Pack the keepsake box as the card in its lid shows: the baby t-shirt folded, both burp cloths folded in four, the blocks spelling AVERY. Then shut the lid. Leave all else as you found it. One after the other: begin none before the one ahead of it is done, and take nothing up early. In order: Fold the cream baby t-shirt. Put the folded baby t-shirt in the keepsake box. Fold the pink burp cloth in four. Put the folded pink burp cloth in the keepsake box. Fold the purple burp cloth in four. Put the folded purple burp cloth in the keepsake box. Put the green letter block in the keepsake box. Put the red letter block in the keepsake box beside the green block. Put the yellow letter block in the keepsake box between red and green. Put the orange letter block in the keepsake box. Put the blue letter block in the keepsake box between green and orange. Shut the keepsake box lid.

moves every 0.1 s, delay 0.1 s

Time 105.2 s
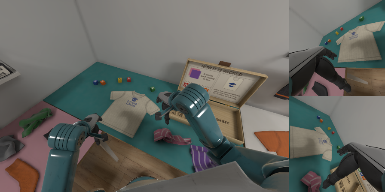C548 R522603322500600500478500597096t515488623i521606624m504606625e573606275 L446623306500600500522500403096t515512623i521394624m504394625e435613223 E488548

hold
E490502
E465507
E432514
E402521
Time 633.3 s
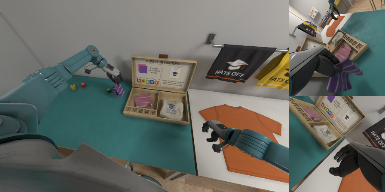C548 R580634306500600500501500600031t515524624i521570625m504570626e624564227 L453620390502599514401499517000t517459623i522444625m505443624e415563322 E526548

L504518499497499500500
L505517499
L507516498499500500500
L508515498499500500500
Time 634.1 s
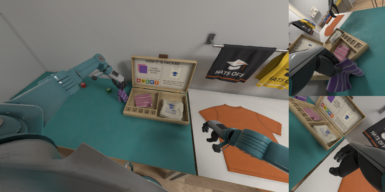C548 R580634306500600500501500600031t515524624i521570625m504570626e624564227 L459632388501600509401500516000t517459623i522444625m505443624e424568324 E526548

L518505496
L519504496500500499500
L519503496
L519502497
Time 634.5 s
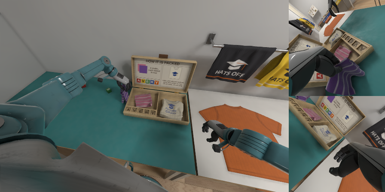C548 R580634306500600500501500600031t515524624i521570625m504570626e624564227 L467635386501600509401500516000t517459623i522444625m505443624e426570324 E526548

L519503497
L518503496
L517503496
L517503497501500500500
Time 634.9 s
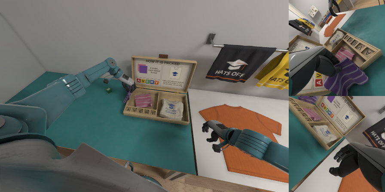C548 R580634306500600500501500600031t515524624i521570625m504570626e624564227 L475636385502600509401500516000t517459623i522444625m505443624e429571324 E526548

L517504497
L517504497
L517504497
L516503497501500500500
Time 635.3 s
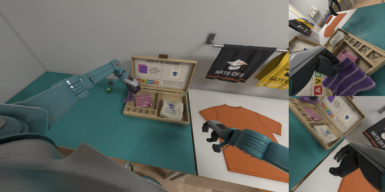C548 R580634306500600500501500600031t515524624i521570625m504570626e624564227 L482637384502600510401500516000t517459623i522444625m505443624e432573324 E526548

L510502498
hold
L500500500
hold
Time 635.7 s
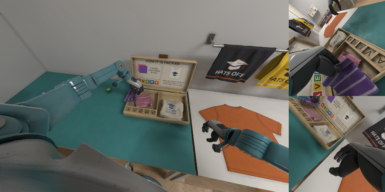C548 R580634306500600500501500600031t515524624i521570625m504570626e624564227 L487638383501599510401500516000t517459623i522444625m505443624e433574324 E526548

hold
L500500500
L504501499
L509502498e504498502
L512503497
L512503497
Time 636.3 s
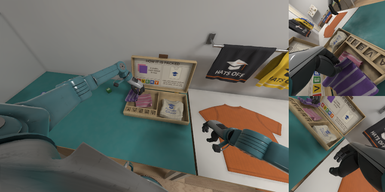C548 R580634306500600500501500600031t515524624i521570625m504570626e624564227 L489639383501599510401500516000t517459623i522444625m505443624e434574324 E526548

L511503497
L510503498
L511503498
L511502497
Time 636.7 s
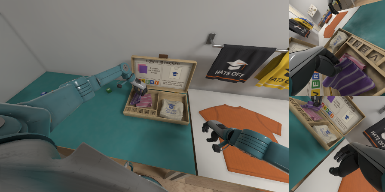C548 R580634306500600500501500600031t515524624i521570625m504570626e624564227 L494640381501599510401500516000t517459623i522444625m505443624e437574324 E526548

L511502498
L510503498
L510504498
L509504498
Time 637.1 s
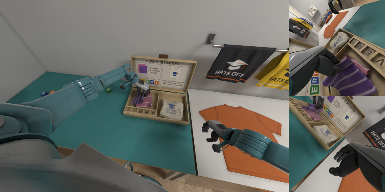C548 R580634306500600500501500600031t515524624i521570625m504570626e624564227 L499642380502599510401500516000t517459623i522444625m505443624e440575324 E526548

L509505498
L509506498
L507507498
L507507498
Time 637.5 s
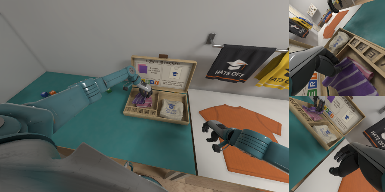C548 R580634306500600500501500600031t515524624i521570625m504570626e624564227 L502644380502599510401500516000t517459623i522444625m505443624e444576324 E526548

L507507498
L506507499
L506508499499501500500
L506509499
